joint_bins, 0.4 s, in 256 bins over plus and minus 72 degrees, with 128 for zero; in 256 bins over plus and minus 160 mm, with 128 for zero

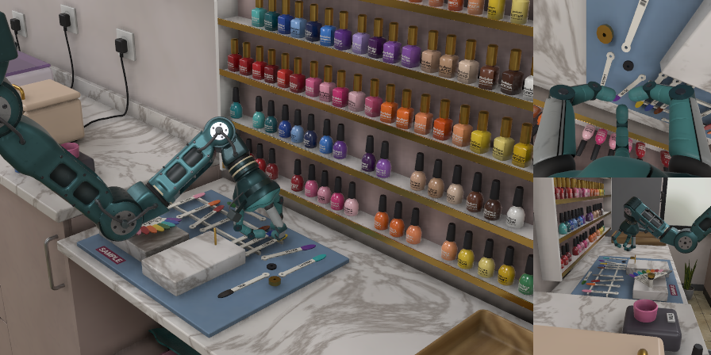R joints 25 32 93 -44 -100 -105, 513 -295 888, 26 -18 -95, 39 92 -7, 22, tips 0 -19 136, 17 10 136, -16 9 136. Torso joints 617. Base. Camera -672 -1148 1709, 73 53 -43, 59 -81 -1

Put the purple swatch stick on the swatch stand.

126 164 69 131 121 136 35 128 128 128 128 128 128 129 128 128 128 128 128 128
